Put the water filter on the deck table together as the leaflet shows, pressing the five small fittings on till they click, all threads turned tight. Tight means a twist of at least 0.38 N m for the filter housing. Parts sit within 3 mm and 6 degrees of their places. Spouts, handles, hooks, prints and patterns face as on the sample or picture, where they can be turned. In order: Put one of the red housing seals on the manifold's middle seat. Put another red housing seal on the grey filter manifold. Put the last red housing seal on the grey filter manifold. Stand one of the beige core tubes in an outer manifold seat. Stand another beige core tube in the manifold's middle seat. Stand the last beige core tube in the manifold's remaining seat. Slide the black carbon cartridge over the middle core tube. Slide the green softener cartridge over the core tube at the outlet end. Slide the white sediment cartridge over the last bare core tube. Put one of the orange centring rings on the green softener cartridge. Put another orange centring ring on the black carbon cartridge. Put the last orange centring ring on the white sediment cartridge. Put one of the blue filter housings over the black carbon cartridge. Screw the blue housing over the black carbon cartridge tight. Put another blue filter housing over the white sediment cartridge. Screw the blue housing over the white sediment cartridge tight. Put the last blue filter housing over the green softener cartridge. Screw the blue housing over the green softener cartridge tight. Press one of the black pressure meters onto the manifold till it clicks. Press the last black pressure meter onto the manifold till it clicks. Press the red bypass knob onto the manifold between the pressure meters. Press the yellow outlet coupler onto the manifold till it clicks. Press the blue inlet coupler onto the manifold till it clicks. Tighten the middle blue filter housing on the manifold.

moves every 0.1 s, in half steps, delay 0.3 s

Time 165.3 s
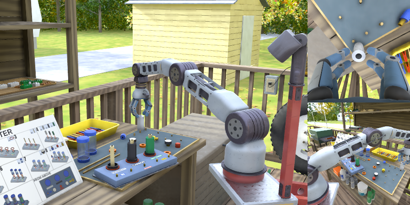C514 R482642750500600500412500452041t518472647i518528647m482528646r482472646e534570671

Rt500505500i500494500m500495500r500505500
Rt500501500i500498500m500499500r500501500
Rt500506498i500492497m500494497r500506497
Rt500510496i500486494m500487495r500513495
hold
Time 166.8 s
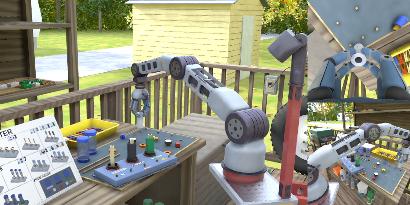C514 R481640742500600500412500452012t519486646i518514645m482514645r482486645e535563668

R479476377i500481491m500482492r500518492
R478476378
R478476378i500481491
R479476377
R479476377
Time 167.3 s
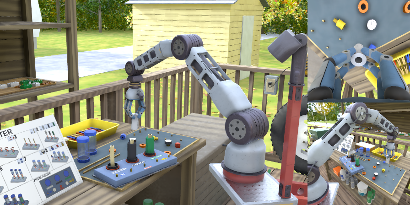C514 R475634711500600501412500452011t519486645i518513645m482513645r482487645e535537648

R478476378
R478476378
R478476378
R478476378
R478476378
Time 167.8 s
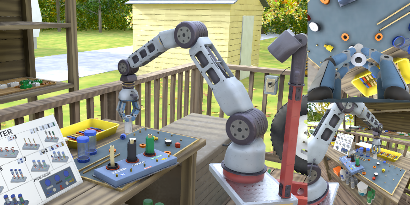C514 R469627678500600501412500452011t519486645i518513645m482513645r482487645e537523629

R479476377
R479476377
R478476378
R480476379
R480478379
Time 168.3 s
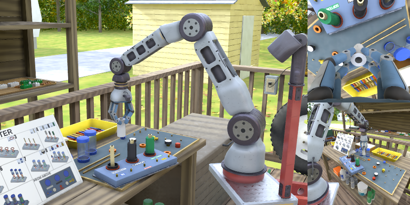C514 R464621646500600501412501452011t519486645i518513645m482513645r482487645e540515612

R482478388
R483482405
R487486431498500501500
R492492458
R496496478
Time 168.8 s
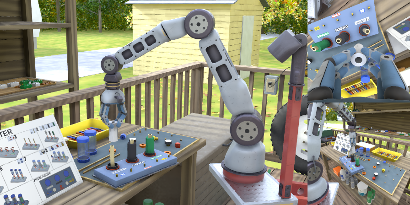C514 R459615615500600501412501452011t519486645i518513645m482513645r482487645e542511598

R499498489
hold
R500500500
hold
hold
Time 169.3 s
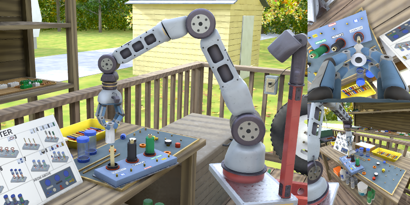C514 R457613606500600500412500452011t519486645i518513645m482513645r482487645e543511594

hold
R501500498
R502500494
R505500491
R505502489
R505502489t499513494i501481491m501483492r501518492
R503502490i501481491m501483492r501518492
R503500490i501481491m501483492r501518492
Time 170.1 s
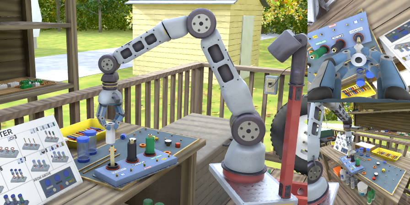C514 R458613605500600500412500452011t519486645i518513645m482513645r482487645e543511594

R505500491i501481491m501483492r501518492
R505500491i501481491m501483492r501518492
R505504491i501481491m501483492r501518492
R502506492i501481491m501483492r501518492
R501508496i501481491m501483492r501518492
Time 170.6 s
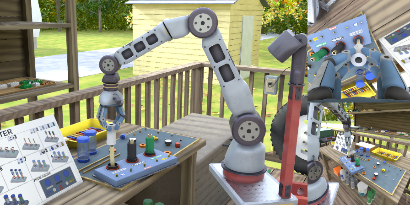C514 R459614602500600500412500452011t519486645i518513645m482513645r482487645e544510593

R500510500i501481491m501483492r501518492
R500510500i501481491m501483492r501518492
R500508500i501481491m501483492r501518492
Ri502481491m502483492r502518492
Ri502481491m502483492r502518492
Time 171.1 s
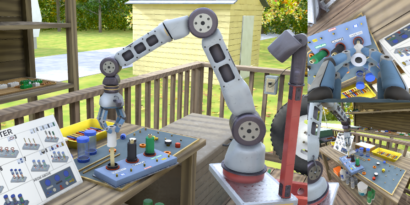C514 R459616601500600500412500452011t519486645i518513645m482513645r482487645e544510593

Ri502481491m502483492r502518492
Ri502481491m502483492r502518492
R500510500i502481491m502483492r502518492
R500530500i502481491m502483492r502518492
R500546500i502481492m502483493r502518492
R502554499i502481492m502483493r502518492
R502554499i502481491m502483492r502518492
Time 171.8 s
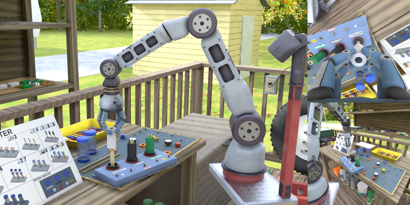C514 R459618601500600500412500452011t519486645i518513645m482513645r482487645e543510593

R502554501i502481491m502483492r502518492
R502546501i502481491m502482492r502518492
R502536501i502481491m502483492r502518492
R501528498i502481491m502483492r502518492
R500524500t499511495i502484493m502486494r502514494
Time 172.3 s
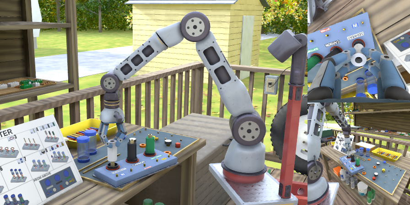C514 R460632601500600500412500452011t519486645i518513645m482514645r482487645e537514593

R500520500i502484493m502486494r502514494
R500514500i502484493m502486494r502514494
R500508500i502484493m502486494r502514494
Ri502484493m502486494r502514494
R500502500t499513495i502482492m502483493r502517493
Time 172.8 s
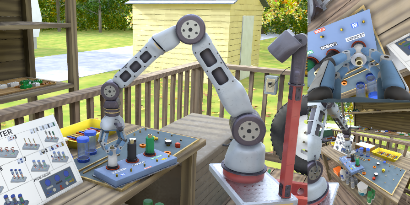C514 R460639601500600500412500452011t518486645i518513645m482514645r482487645e534516594

Rt499513494i502481491m502482492r502518492
Ri502481491m502482492r502518492
Rt500507498i501490497m501491497r501509497
R500500500t501500500i500500501m500500501r500500501
Rt500499500i500501500m500501500r500499500
hold
Rt499499499i500500499m500501499r500500499
Ri500501500r500499500
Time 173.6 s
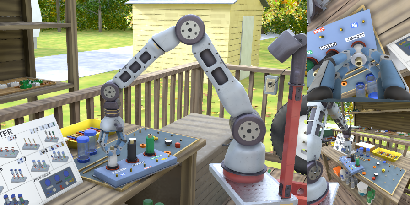C514 R460639601500600500412500452013t519485646i518514646m482514645r482486645e533516594

Rt500495500i500505500m500505500r500495500
Rt500489501i500512500m500511501r500489501
Rt500489501i500514500m500512501r500487501
Rt500494501i500508501m500507501r500492501
Rr500497501
R500490500i500499501
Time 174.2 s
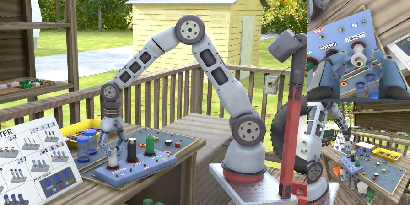C514 R460639601500600500412500452029t518477646i518522646m482522646r482478646e533516594

R500476500i500499500
R500462500
R500456500
R500458500
R500470500
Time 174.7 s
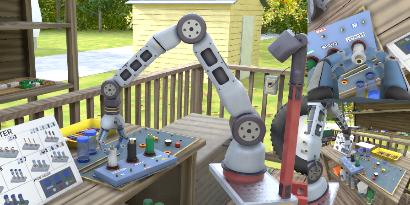C514 R460636601500600500412500452038t518473646i518527647m482527646r482473647e534515594

R500484500
R500492500
hold
R500500500
hold
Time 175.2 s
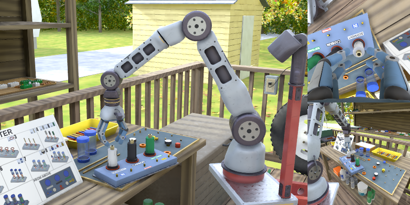C514 R460628601500600500412500452038t518473646i518527646m482527646r482473647e539513593

Rt500498501i500502501m500502501r500498501
Rt500486503i500514503m500513503r500487503
Rt500472504i500531504m500530504r500470503
Rt500460500i500541500m500540500r500459500
Rt500469498i500535497m500535497r500465497
Rt500480497
Rt500490497
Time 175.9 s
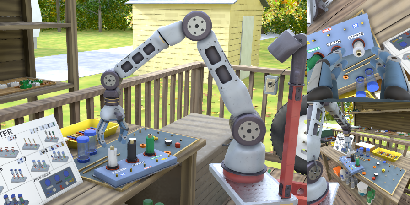C514 R460628601500600500412500452077t518453651i518546651m482546651r482454651e539513593

hold
Rt500499499
R499490504t500505500i500497500m500497500r500503500
R499474510t500509501i500493500m500493500r500506500
R499456518500502500500t500511500i500490500m500490500r500509500
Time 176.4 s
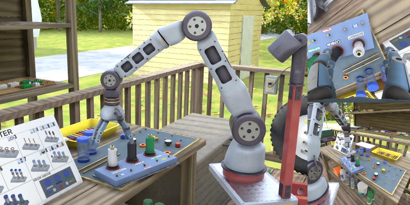C514 R460628601500600500412500452126t518425647i518574647m482573647r482427647e539513593

R499440525t500510499i500490499m500490499r500510499
R496432534t500508499i500490499m500490499r500510499
R494432546500502500500t500506499i500490499m500490499r500510499
R494442561t500505500i500490500m500489500r500510500
R492452573501502498500t500506500i500489500m500489500r500511500
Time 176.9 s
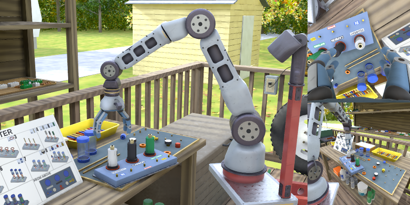C514 R459617605500600500412500453108t518439647i518562647m482562647r482438647e542511594

R491468583501502498500t500507500i500489499m500488498r500511499
R489488593500502500500t500508501i500488495m500488494r500512495
R489498597500502500500t500508500i500489490m500488489r500511490
R489500597t500508498i500489486m500489486r500511486
R489500597502502501500t500508495i500490489m500490490r500510489
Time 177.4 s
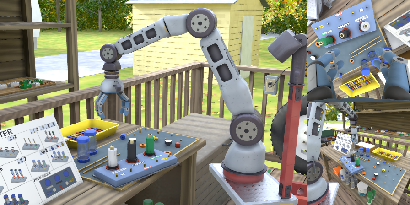C514 R457605624500600500411500454082t518448646i518546646m482545645r482454646e544511600

R489502599t500508491i500490493m500490494r500510493
R489508593502502501500t500509488i500491497m500497498r500509497
R491522583500502500500t500510489i500497499m500497500r500503499
R492542569500504500500t500510493i500496500m500497500r500504500
R494560553t500508497i500498500
